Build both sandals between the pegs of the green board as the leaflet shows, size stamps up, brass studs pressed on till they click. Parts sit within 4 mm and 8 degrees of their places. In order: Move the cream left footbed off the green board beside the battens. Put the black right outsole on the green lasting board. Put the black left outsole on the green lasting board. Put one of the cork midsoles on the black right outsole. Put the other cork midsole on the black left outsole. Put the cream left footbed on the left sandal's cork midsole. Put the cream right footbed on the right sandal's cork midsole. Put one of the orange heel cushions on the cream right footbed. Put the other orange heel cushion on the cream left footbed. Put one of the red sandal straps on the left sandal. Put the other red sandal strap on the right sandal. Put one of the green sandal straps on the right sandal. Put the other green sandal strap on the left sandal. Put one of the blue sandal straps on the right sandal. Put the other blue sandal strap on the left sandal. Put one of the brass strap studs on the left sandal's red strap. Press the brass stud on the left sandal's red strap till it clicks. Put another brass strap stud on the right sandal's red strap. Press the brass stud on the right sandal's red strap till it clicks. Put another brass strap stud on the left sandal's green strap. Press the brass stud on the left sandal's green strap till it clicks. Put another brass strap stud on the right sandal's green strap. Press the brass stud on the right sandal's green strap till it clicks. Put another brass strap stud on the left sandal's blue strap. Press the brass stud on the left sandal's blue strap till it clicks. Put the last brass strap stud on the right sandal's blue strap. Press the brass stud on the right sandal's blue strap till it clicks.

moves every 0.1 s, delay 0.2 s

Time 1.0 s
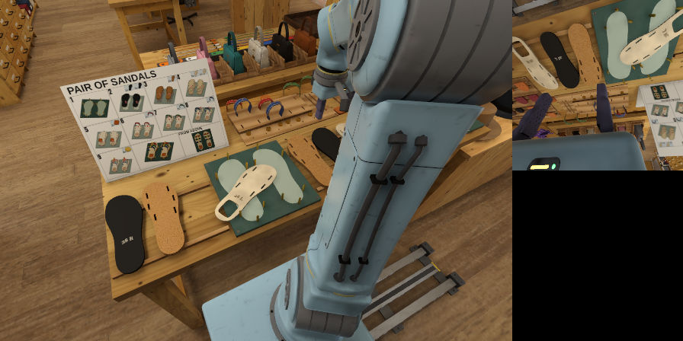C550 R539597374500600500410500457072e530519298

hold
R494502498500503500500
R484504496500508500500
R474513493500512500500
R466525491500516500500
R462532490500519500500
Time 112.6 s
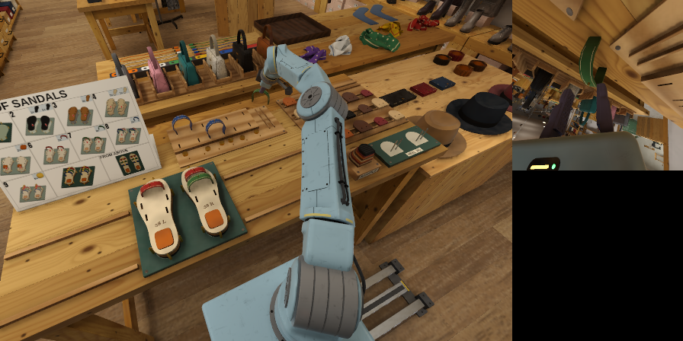C550 R505643477475586544474538411036e539592376

R498505502499501499500
R495512505499501498500
R494515507
R497513508
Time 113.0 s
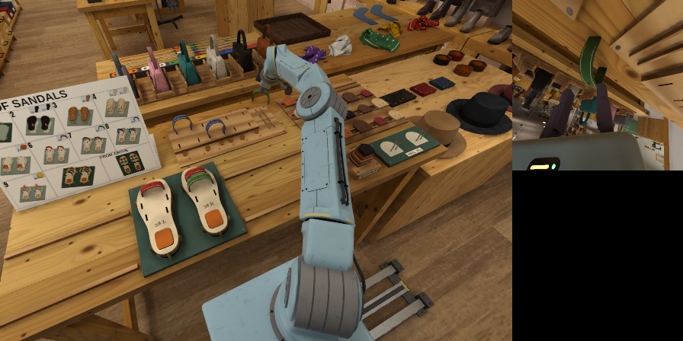C550 R504644478476587544474538411036e538592377

R499508507
R500503506
hold
hold
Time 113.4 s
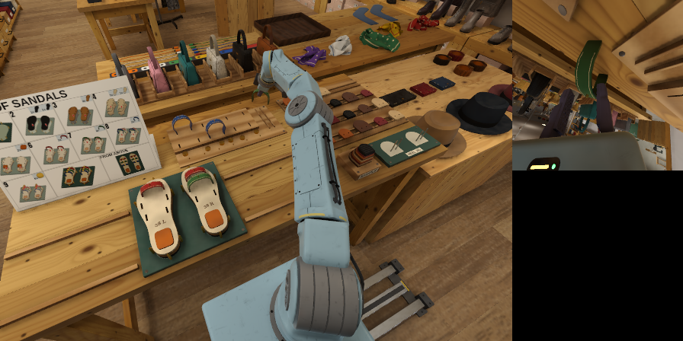C550 R503649480477587544474538411036e532600379

hold
R500500500500500500464
hold
hold
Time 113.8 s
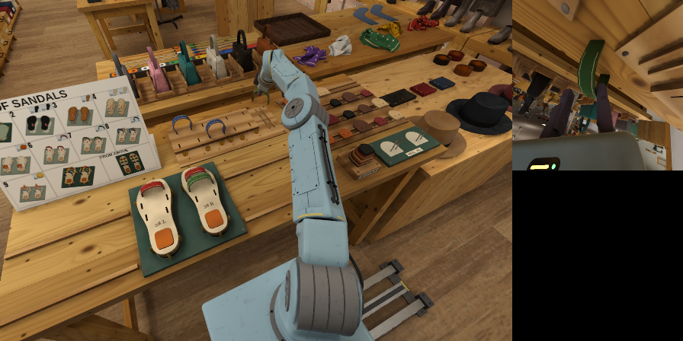C550 R503649481477587544474538411036e530601379

hold
hold
hold
hold
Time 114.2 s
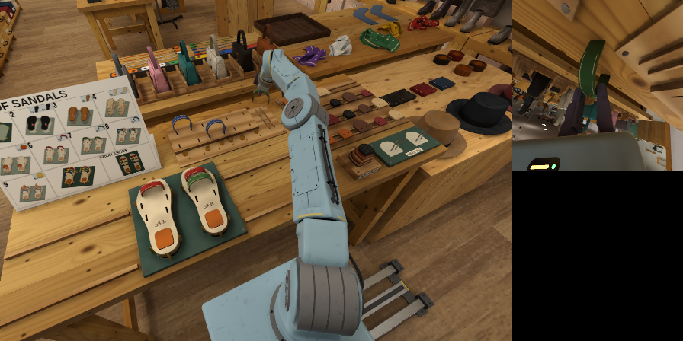C550 R503649481477587544474538411018e530601379

hold
R499494496
R497483490499499500500
R496479483499498500500
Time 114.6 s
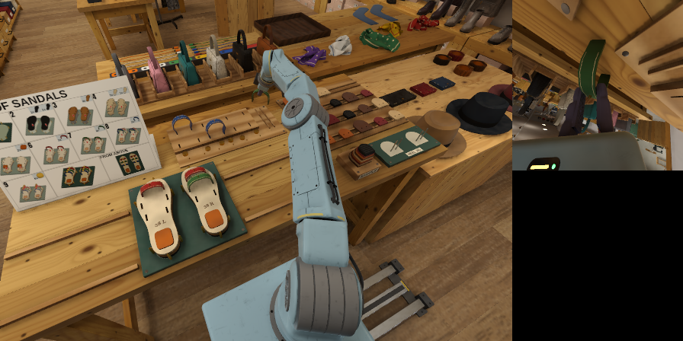C550 R503649481477587544474538411018e530601379

R494486476500497500500
R494493471500496500500
R493495468499495500500e523471486
R491496462499495499500e522469483
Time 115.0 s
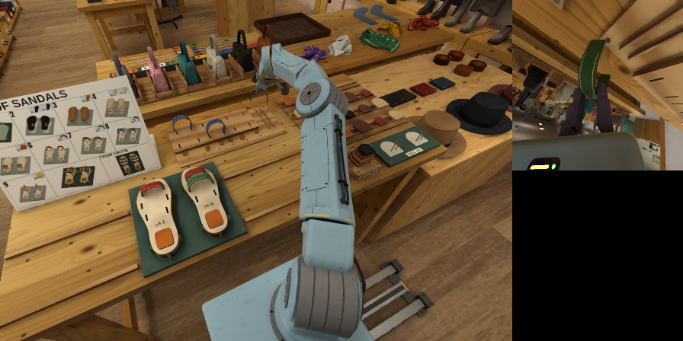C550 R501642473476587543477538410018e538588375

R490495455499494499500
R488494450499493499500
R486495448498493500500
R483495447498492500500
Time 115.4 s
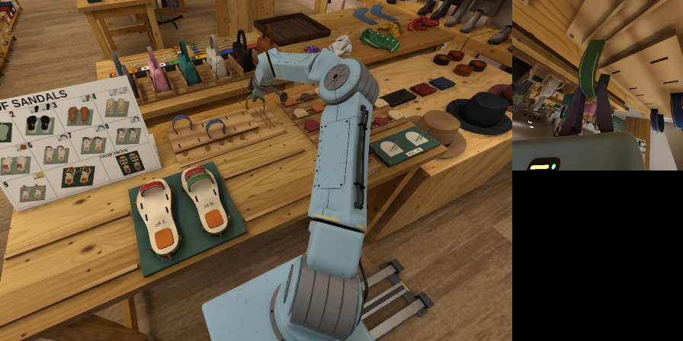C550 R497640455474588540485537408018e548573368

R482494448499492500500
R479494450499493500500
R476494451499493500500
R474494453499492499500e494479483
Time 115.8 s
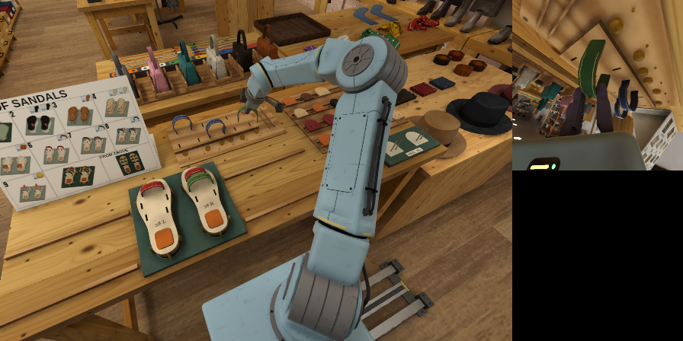C550 R489637432470588536496536407018e551559357

R472494454499492500500
R470494455500492500500
R467494455500492500500
R466494457499493500500
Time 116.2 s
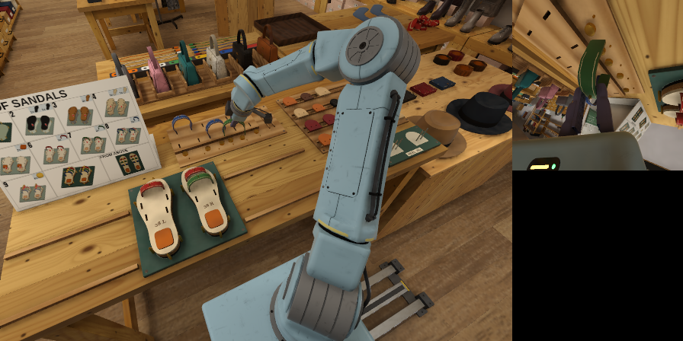C550 R478635411466589531506535407018e548549349

R466494457499493500500
R466494457500493501500
R466494458500493501500
R466494458500492500500
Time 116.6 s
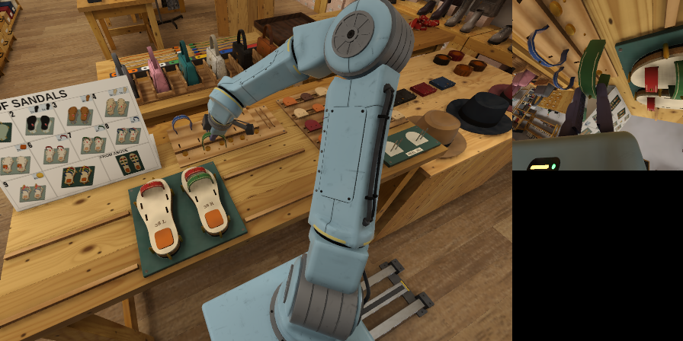C550 R463632392463589527517535408018e539540343

R466494458500492500500e479490488
R466494457500493501500e479491488
R467494458500493501500
R466494458500492501500
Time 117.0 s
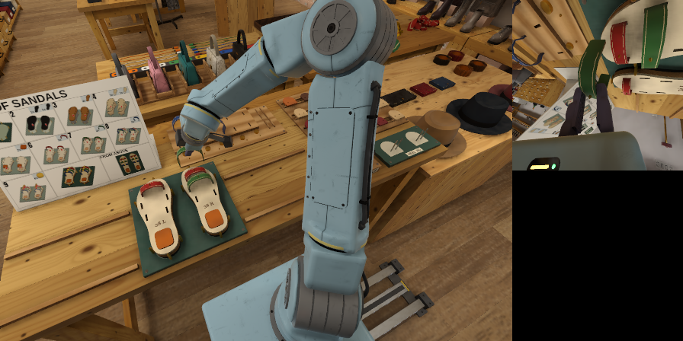C550 R448629373459588523527536411018e529535336

R466495457500493501500
R469502460501494501500
R473512466501494501500
R482521477
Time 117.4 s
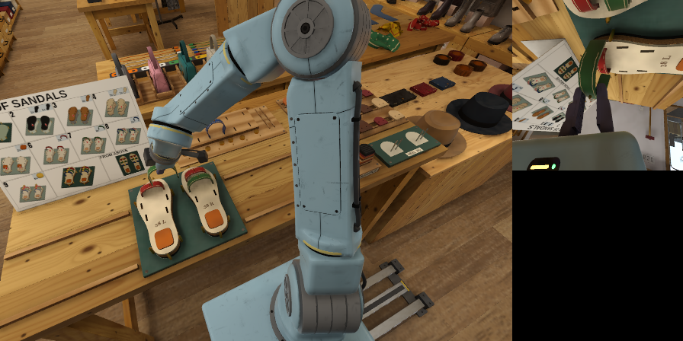C550 R433627354456588519536537414018e518531330

R492525489500498500500
R497516496
R500507499
hold
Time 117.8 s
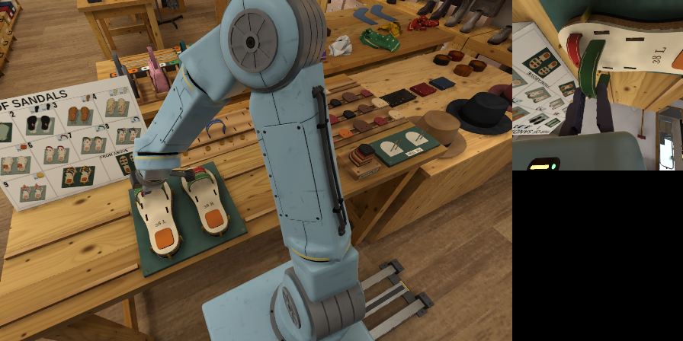C550 R426635346454587517540538416018e504531325

hold
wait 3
R499503501
R499506502500499501500
R499509502
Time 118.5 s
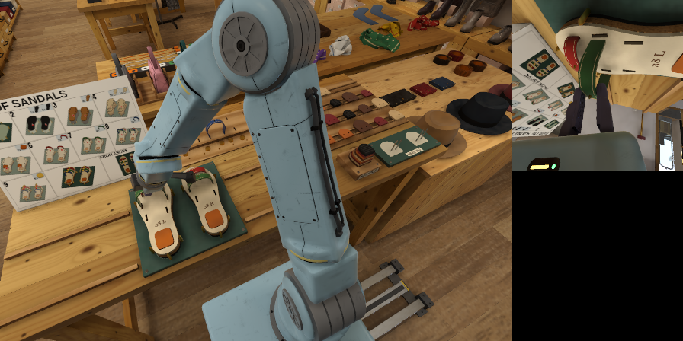C550 R426637346454587517540538416018e502531323

R500510500
R500511499
R500510500
R500507500e481501483
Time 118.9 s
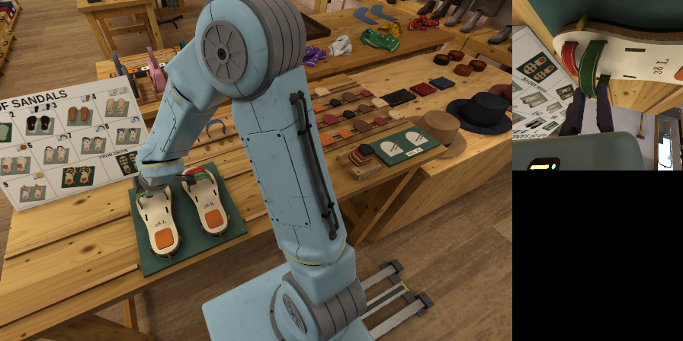C550 R426641346453587517540538417018e496532321

R500505501e486501488
R500503500e494501495
Re498501499
hold
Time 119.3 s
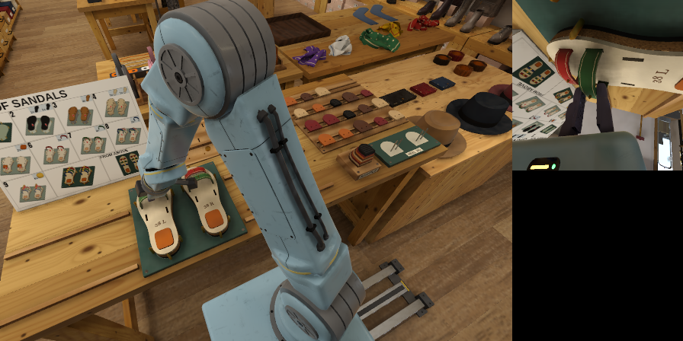C550 R426644346453587517540538417018e488532314

hold
R500501500500500499512
hold
R500501500500500500500
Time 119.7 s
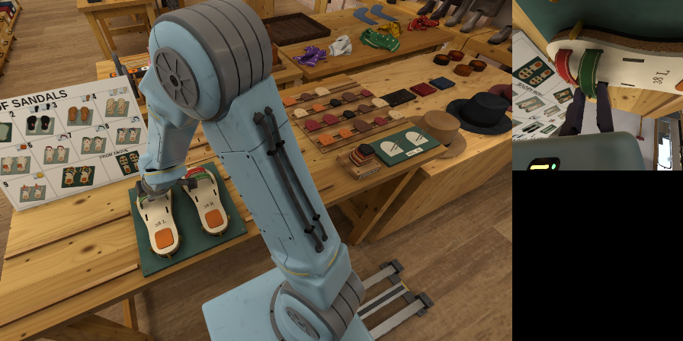C550 R426644346453587517540538417018e487532313

hold
R501499499
R502498499
R503496498
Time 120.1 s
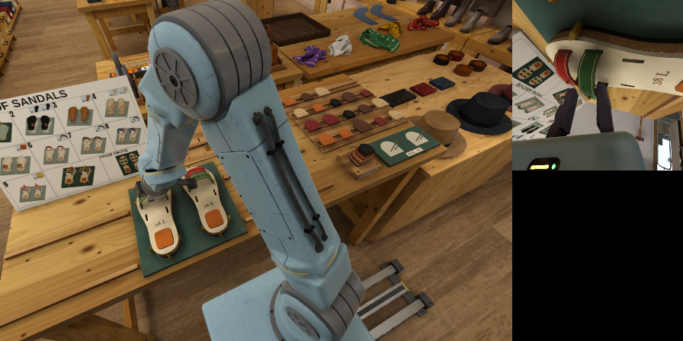C550 R426644346453587517541538417030e487532314

R505492497
R507489497
R507488498e516493499
R506488500500500500506e504492483
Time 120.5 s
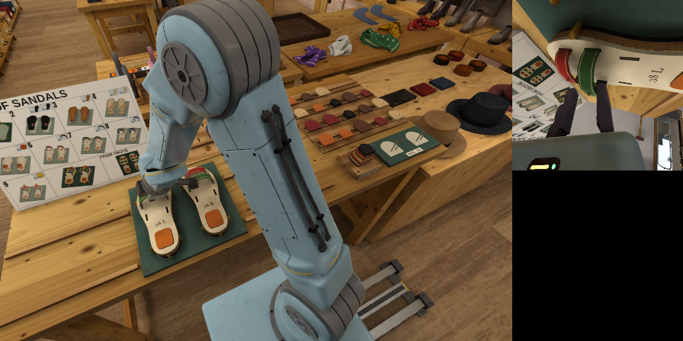C550 R427642345453587517541538417030e491531313

R504487506500500499500
R502488513499501498500
R501493526499501496500
R501498540499501494500
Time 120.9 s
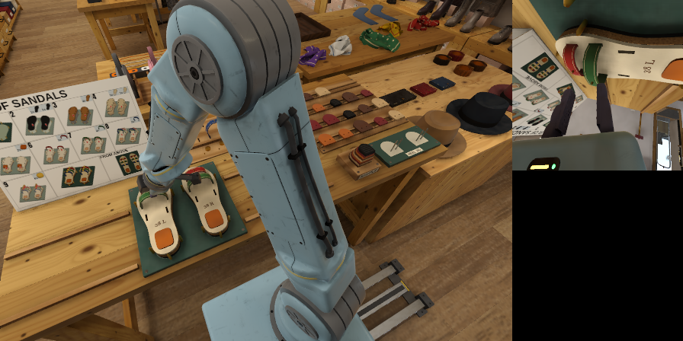C550 R430637346454587517541538417036e493528308

R501501550499502492500
R502501553499502492500
R502501552499502493500
R502501553499503493500
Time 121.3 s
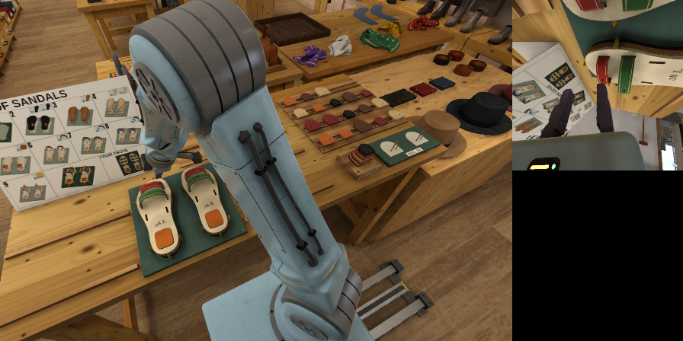C550 R430635362462591516542533415036e484531307

R501502553500502493500
R501501552500502493500
R501501553499502493500
R501502553499502493500
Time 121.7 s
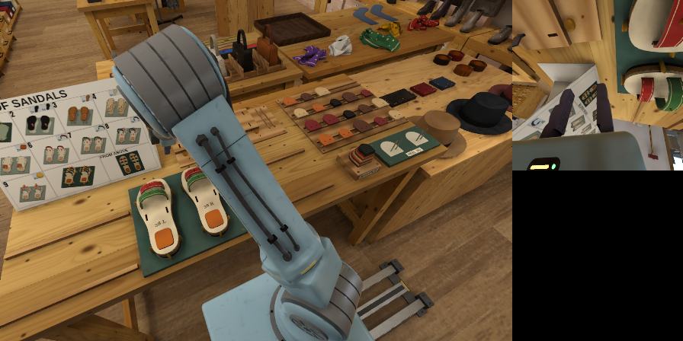C550 R431635385473595516543527414036e474541317

R502502553500502492500
R501501551500502493500
R501500548500502494500
R501501539500501495500
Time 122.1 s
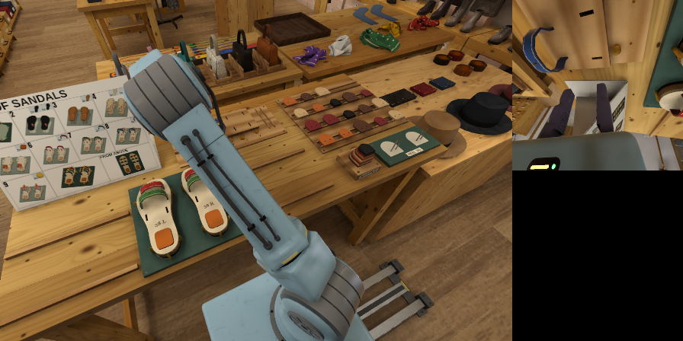C550 R432636409485598515543521412036e467555330

R500500525500501496500
R500500511
hold
hold
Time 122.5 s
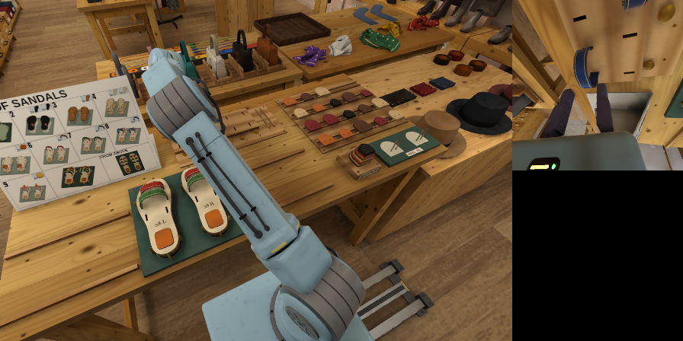C550 R433636426493599515542516411036e466570344

hold
hold
R499506502
R499513504501500501500
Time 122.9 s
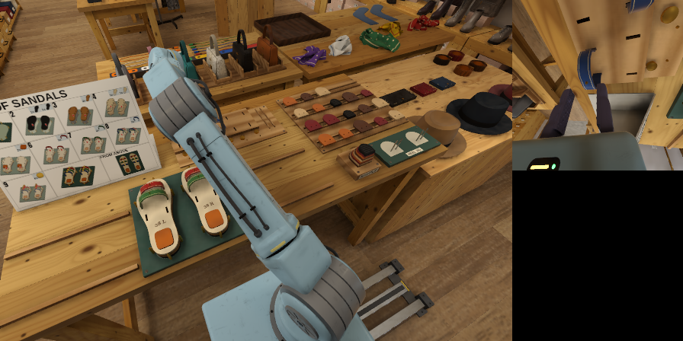C550 R433636426493599515542517411036e466571344

R499517504
R498514503500500500500
R498509504
R498504504
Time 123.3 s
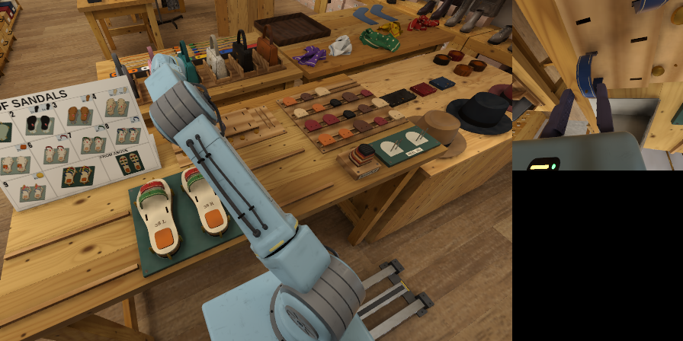C550 R432642428493598516542517411036e465573345

R499500503
hold
hold
R500500500500500500464
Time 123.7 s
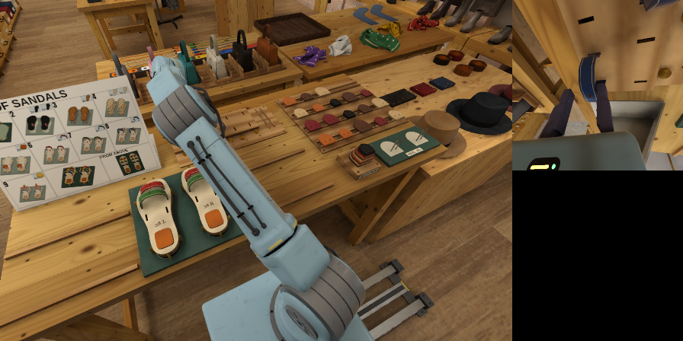C550 R431643429493599516542517411036e465576347

hold
hold
hold
hold
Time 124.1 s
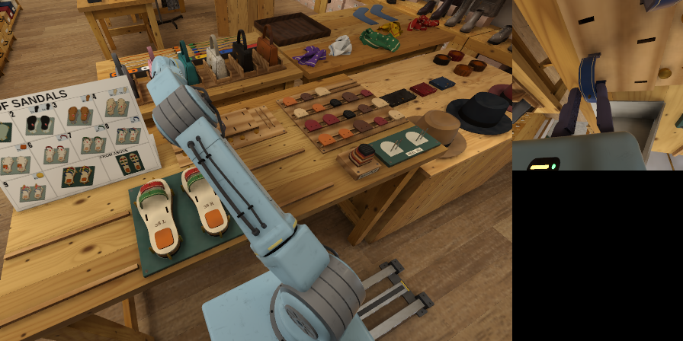C550 R431643429493599516542517411020e465576347

hold
R500498499
R500487500
R500476499
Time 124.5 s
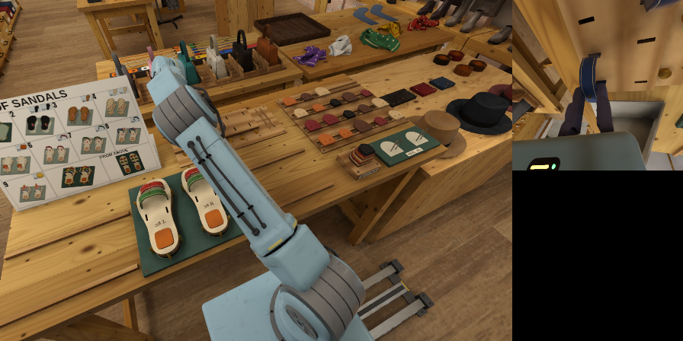C550 R431643429493599516542517411019e465576347

R504475492e506480492
R507480483e505471483
R511485471
R515488462
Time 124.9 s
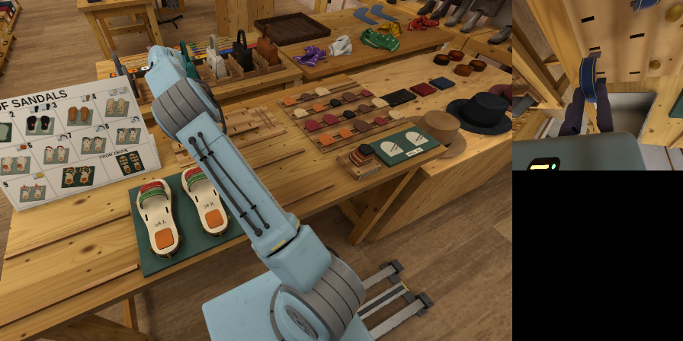C550 R433634426493598516542517411019e466572345

R518488456
R519489455
R519489455
R519489455e516467464
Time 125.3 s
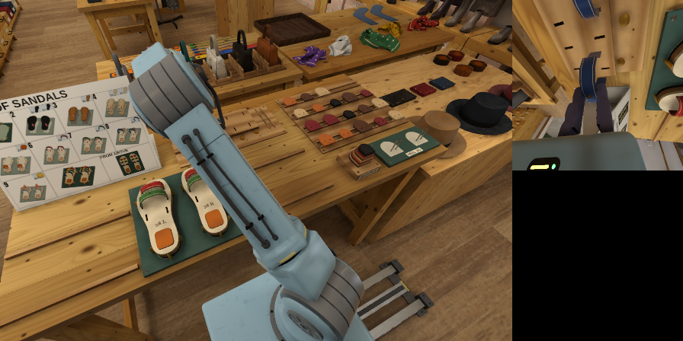C550 R439629409492598516542518411019e468555331

R519489455e520469465
R519489456
R518489456
R518489455
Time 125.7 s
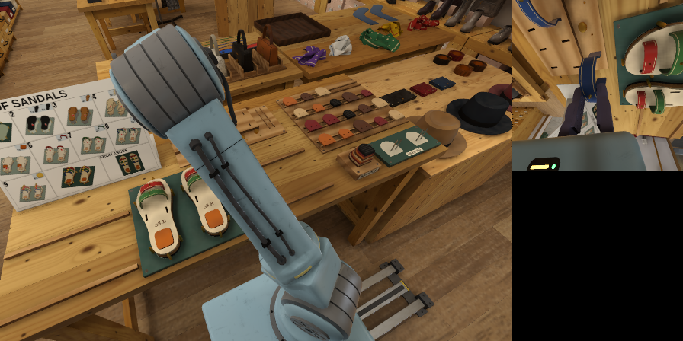C550 R448624390492598516542518411019e475539314

R518489455
R519490455
R518496457
R517503459e524487474
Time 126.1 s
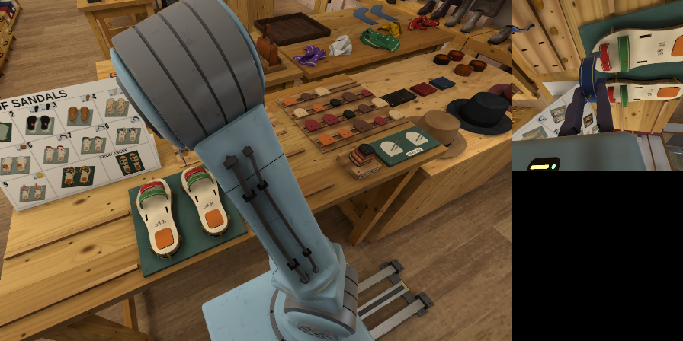C550 R456619370492598516542518411019e485528299

R513514467e509494481
R509525478e492501490
R505529489e482506496
R502526495e481508502
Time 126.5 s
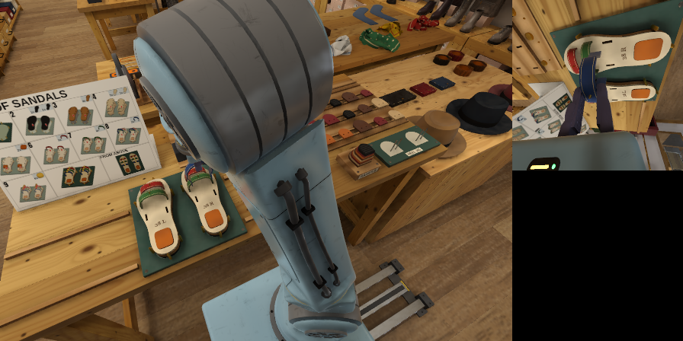C550 R462623353492598515542517411019e495523288

R501516498e488505504
R501506500e496501502
Re500500501
R499500500
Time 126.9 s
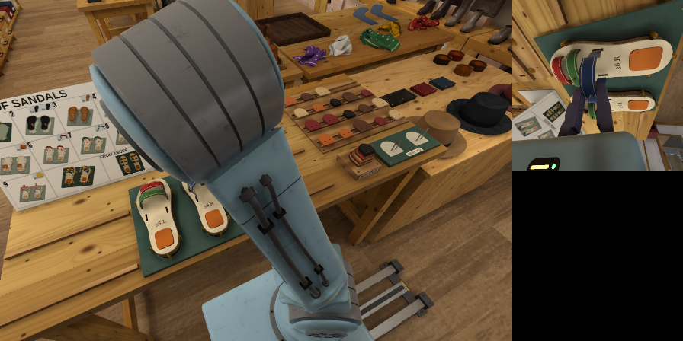C550 R464633351493599515542517411019e488525288

R499500500
hold
hold
R500503500501500500500
R499507500
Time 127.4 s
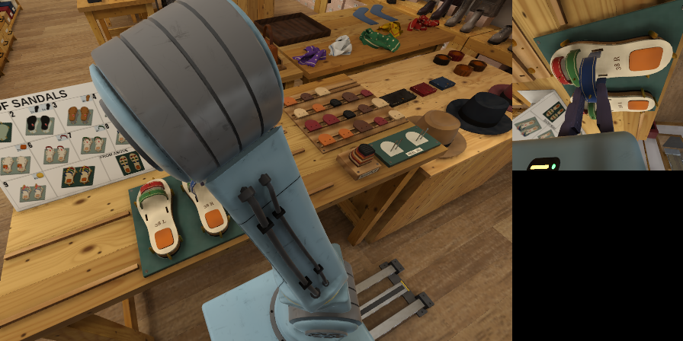C550 R463633351493599515542517411019e488525288

R499509500
R500510500
R500511500500500501500
R500511500
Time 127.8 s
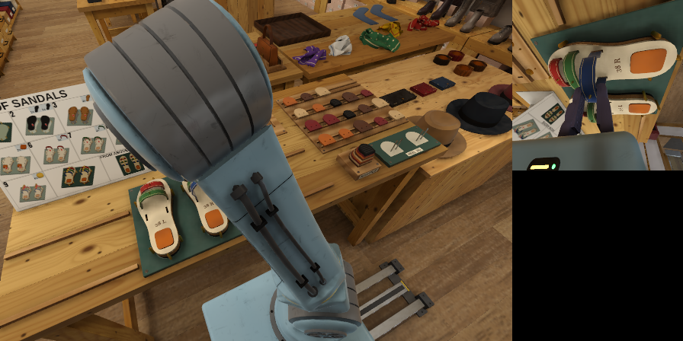C550 R463636351493598516542518411019e486526289

R500509500
R500506500
hold
hold
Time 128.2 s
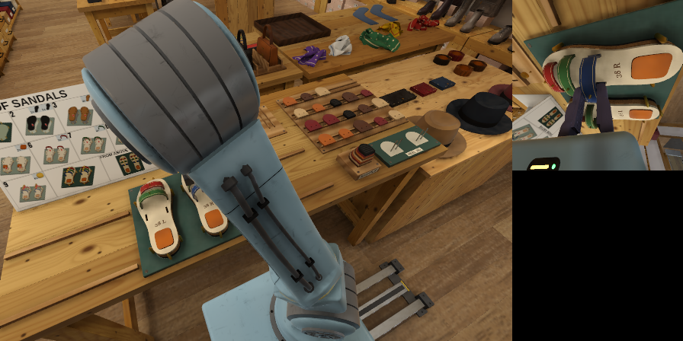C550 R463640351492598516542518411019e484528292

R500501500500500500511
hold
hold
hold
hold
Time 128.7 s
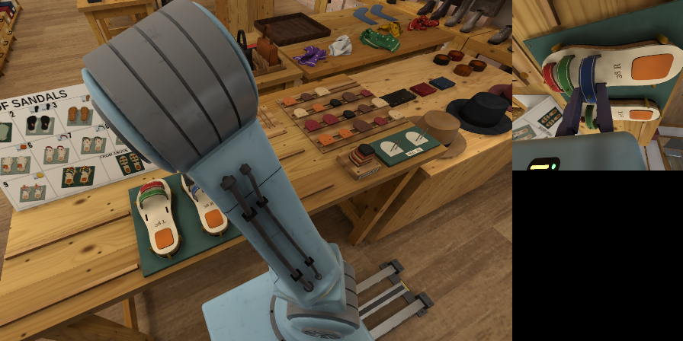C550 R463640351492598516542518411026e484528293

R501498499
R501495497
R502484496
R502475497500500500506
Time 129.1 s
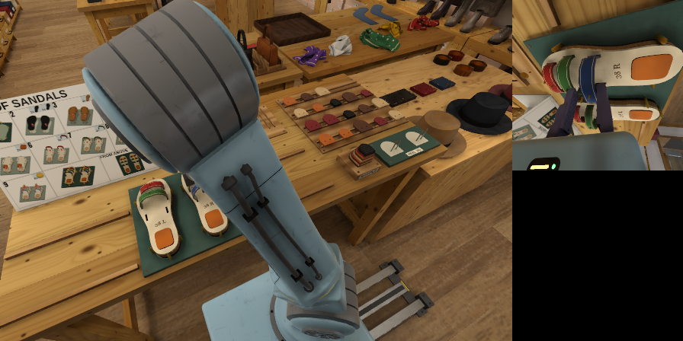C550 R463640351492598516542518411030e484528292

R502477508499500499500
R500486523498500499500
R499496539497500498500
R500502549497500498500
